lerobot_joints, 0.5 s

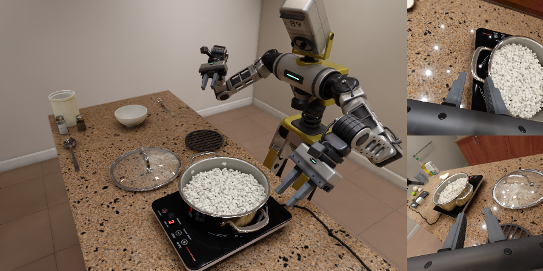R joints 46 28 -14 125 -117 83 22, 470 -89 1171, 59 70 -41, 65 -71 -26, 31. L joints 58 63 -19 74 -109 85 -4, 554 509 1114, 63 -11 -77, -3 -99 12, 31. Torso joints 431. Camera 948 882 1590, -36 -77 -52, -90 43 0
{"right_j1.pos": 45.6, "right_j2.pos": 28.1, "right_j3.pos": -14.3, "right_j4.pos": 125.1, "right_j5.pos": -116.7, "right_j6.pos": 83.1, "right_j7.pos": 22.0, "right_grip.pos": 28, "left_j1.pos": 57.8, "left_j2.pos": 62.6, "left_j3.pos": -19.0, "left_j4.pos": 73.6, "left_j5.pos": -108.9, "left_j6.pos": 84.9, "left_j7.pos": -4.0, "left_grip.pos": 28, "t1.pos": 431.0}

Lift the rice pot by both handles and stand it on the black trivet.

{"right_j1.pos": 56.6, "right_j2.pos": 16.7, "right_j3.pos": -28.1, "right_j4.pos": 115.0, "right_j5.pos": -130.1, "right_j6.pos": 93.2, "right_j7.pos": 45.7, "right_grip.pos": 28, "left_j1.pos": 57.7, "left_j2.pos": 61.9, "left_j3.pos": -19.5, "left_j4.pos": 72.6, "left_j5.pos": -109.4, "left_j6.pos": 84.0, "left_j7.pos": -4.5, "left_grip.pos": 29, "t1.pos": 431.0}
